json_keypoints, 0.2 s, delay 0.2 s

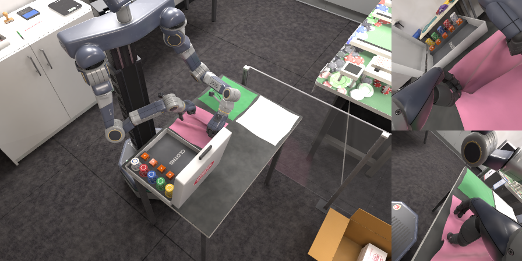R 244 134 15, 0 0 -100, -18 98 0, 49, tips 15 14 125, 23 79 125, 6 77 125, -10 40 61, -21 40 55. L 433 167 15, 0 0 -100, -18 98 0, 0, tips 16 -46 121, 23 -59 125, 5 -56 124, -10 -43 56, -22 -42 51. Base. Camera 1118 -474 1284, -48 37 -80, 63 78 -2
{"right": {"points": [244.2, 134.2, 135.2, 250.2, 99.8, 15.3, 237.7, 167.7, 15.0], "thumb": [15.4, 14.2, 124.7], "index": [23.3, 79.4, 125.4], "middle": [6.3, 77.1, 124.7], "ring": [-9.5, 40.1, 61.0], "little": [-21.0, 40.5, 55.0]}, "left": {"points": [432.5, 167.0, 135.3, 431.2, 176.4, 15.3, 434.8, 156.7, 15.4], "thumb": [16.2, -46.3, 121.5], "index": [23.0, -58.6, 125.0], "middle": [5.5, -56.5, 124.4], "ring": [-10.0, -42.8, 55.7], "little": [-22.0, -41.9, 50.9]}, "base": [0.0, 0.0, 0.000]}

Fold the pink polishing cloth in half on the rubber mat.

{"right": {"points": [242.9, 141.7, 134.5, 250.3, 98.2, 17.5, 237.7, 167.2, 12.2], "thumb": [15.3, 13.0, 124.7], "index": [23.3, 80.0, 125.5], "middle": [6.3, 80.4, 125.8], "ring": [-9.4, 40.7, 62.0], "little": [-21.3, 39.6, 55.5]}, "left": {"points": [432.9, 167.5, 132.5, 431.3, 177.3, 12.5, 435.0, 157.6, 12.6], "thumb": [18.8, -66.7, 111.1], "index": [20.9, -45.0, 119.8], "middle": [5.0, -44.3, 118.1], "ring": [-10.5, -42.3, 55.9], "little": [-21.6, -41.9, 50.8]}, "base": [0.0, -0.1, 0.000]}
